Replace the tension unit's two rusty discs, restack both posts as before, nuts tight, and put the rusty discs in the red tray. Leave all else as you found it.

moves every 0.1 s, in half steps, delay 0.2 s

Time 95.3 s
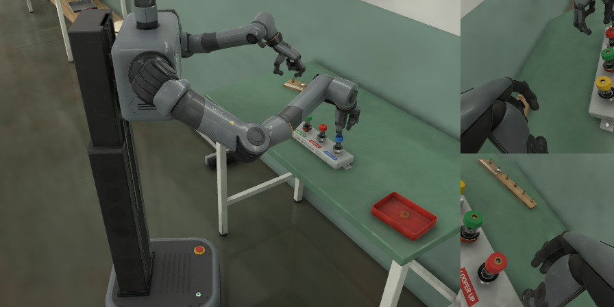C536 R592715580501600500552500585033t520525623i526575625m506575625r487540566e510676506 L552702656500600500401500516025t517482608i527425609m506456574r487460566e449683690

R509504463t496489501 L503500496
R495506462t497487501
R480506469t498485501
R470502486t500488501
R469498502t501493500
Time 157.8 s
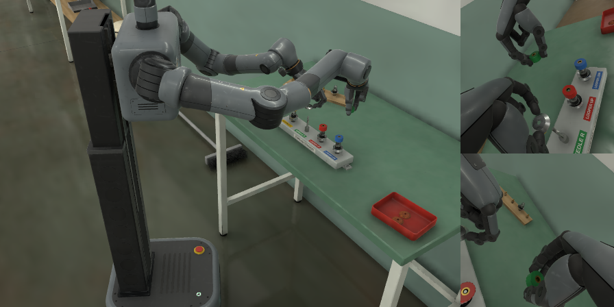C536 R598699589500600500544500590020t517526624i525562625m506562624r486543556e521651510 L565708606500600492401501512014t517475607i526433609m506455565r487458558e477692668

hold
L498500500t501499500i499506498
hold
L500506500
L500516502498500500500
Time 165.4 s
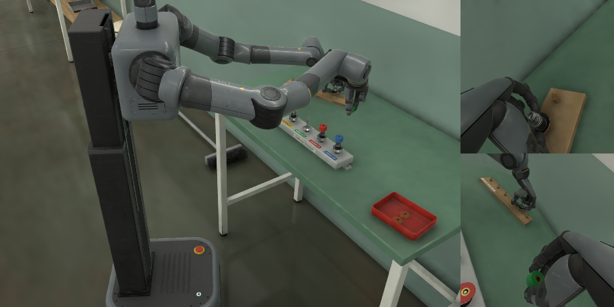C536 R598699589500600500544500590019t516526623i525562625m506562625r486543556e521651510 L603733680502600492403500476016t517477608i526433610m506456575r487460566e489680670

Lt501498499i500502498m500500497r500500497
Lt501496499i500504499m500500497r500500497
Lt500497499m500500497r500500497
Lm500500497r500500497
Lm500500497r500500497
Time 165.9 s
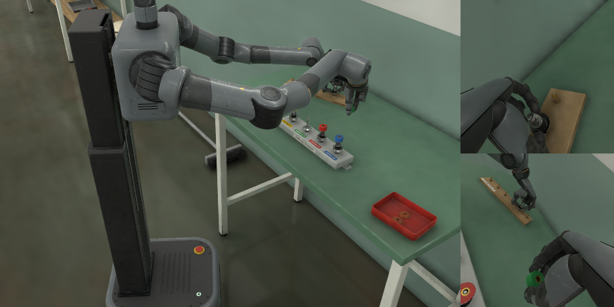C536 R598699589500600500544500590019t516526623i525562625m506562625r486543556e521651510 L603733680502600492403500476015t518476608i526434609m506456572r487460564e489680670

L500500500m500500497r500500497
L500492500
L500480500m500500497r500499498
L500468500
L498460498
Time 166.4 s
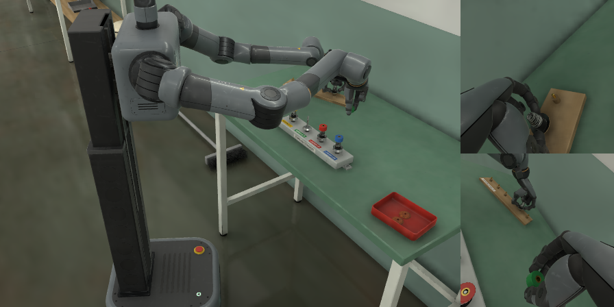C536 R598699589500600500544500590019t516526623i525562625m506562625r486543556e521651510 L603732680502600492403500476014t517476608i526434609m506456567r487459559e489680671

L496452491
L489446482
Rt503513498 L481448464500504500500e482498521
L474452448500506500500
L466462436500510500500
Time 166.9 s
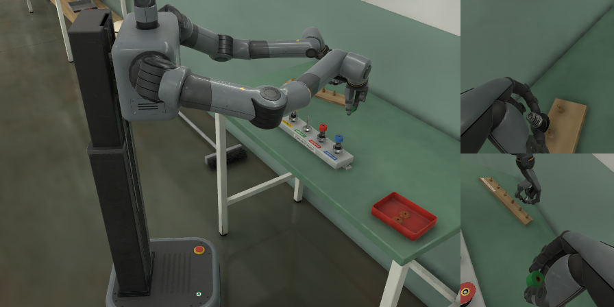C536 R598699589500600500544500590019t516526623i525562625m506562625r486543556e521651510 L602720677503600492403501476014t517476608i526434609m506456565r487459558e487679675

L465472430500514500500
L463482428500514502500
L462484425500512502500
L457484416500512502500
L455484410500514502500
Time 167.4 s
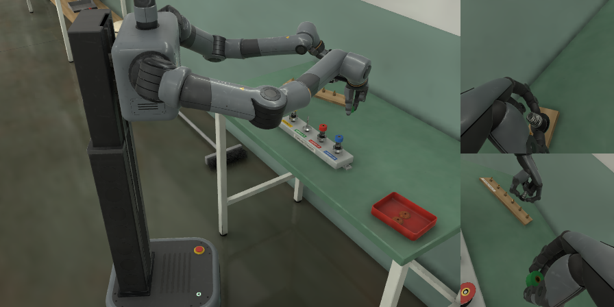C536 R598699589500600500544500590019t517526624i525562625m506562624r486543556e521651510 L594712661502600492401501485014t517476608i526434609m506456565r487459558e482682677

L451484405500514500500
L451488405500514500500
L452492403500514502500
L452496403500514502500
L453498405500514500500
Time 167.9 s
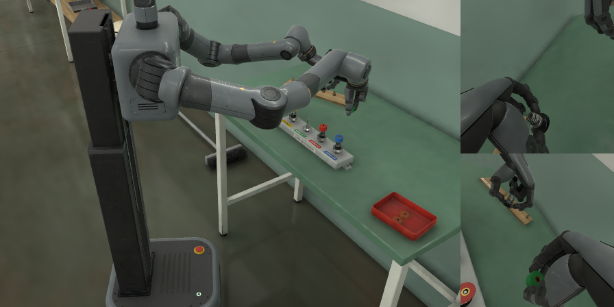C536 R598699589500600500544500590019t517526624i525562625m506562624r486543556e521651510 L580708634501600492400501498014t517476608i526434609m506456565r487459558e477687674

L455498410500514500500e503510484
L459498421500512502500
L466498434500510502500
L479498453500508500500
L486498469
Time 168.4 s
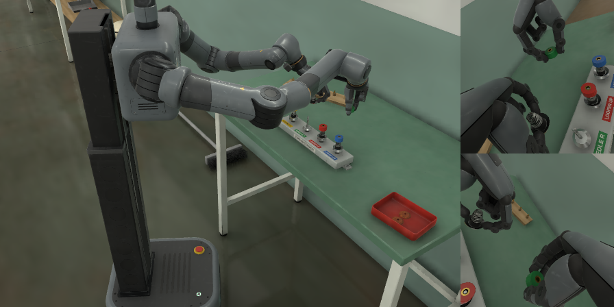C536 R598699589500600500544500590019t517526624i525562625m506562624r486543556e521651510 L568707610500600492400500510014t517476608i526434609m506456565r487459558e478691670

hold
L496500497
hold
L500500500
L500502500
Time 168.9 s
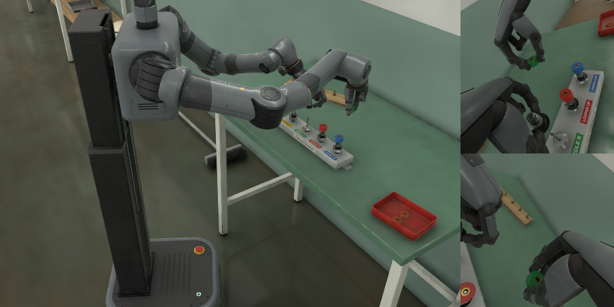C536 R598699589500600500544500590019t517526624i525562625m506562624r486543556e521651510 L565707605500600492401501512014t517475608i526434609m506456565r487459558e478691668

L502514500
L502528502501500496500
L500534502
Rt501513496 L500534502
L500528500
L500518500
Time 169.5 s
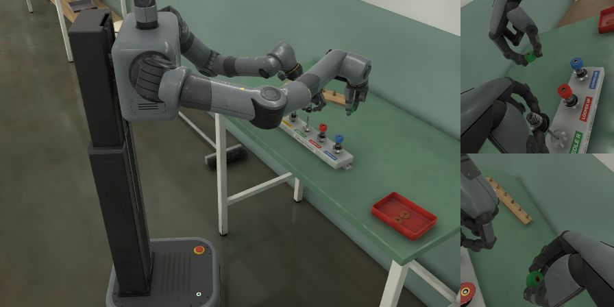C536 R598699589500600500544500590019t517526624i525562625m506562624r486543556e521651510 L565712605501600493401502512014t517475608i526433609m506456565r487459558e476693669

L500514500
L500512500
hold
L500502500
hold
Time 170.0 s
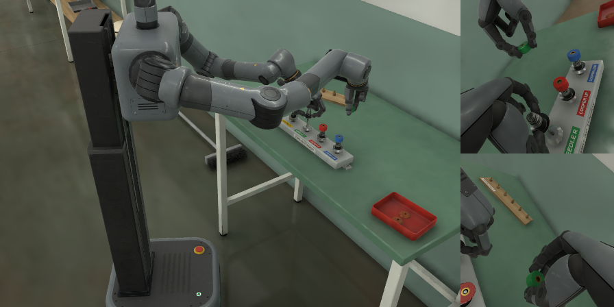C536 R598699589500600500544500590019t516526623i525562625m506562625r486543556e521651510 L565717605501600493401502513014t517476608i526434609m506456565r487459558e474694668

hold
L500506500
L500514500
L500520500
L500522500
